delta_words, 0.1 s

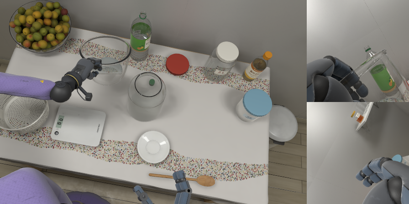R 78 626 58, -32 -8 94, 89 31 33, 83, tips 17 -11 104, 26 92 107, 7 92 107. L -116 999 513, 33 87 36, -25 45 -86, 4, tips 17 -29 105, 26 -49 105, 7 -49 105. Camera 2046, 10 93 36, 99 -10 0

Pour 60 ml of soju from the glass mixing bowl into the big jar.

R near 1 tipaway 0 L right 24 up 44 near 16 tipnear 1 cw 4 tipright 5 close 4t504473487i500512494m500504498
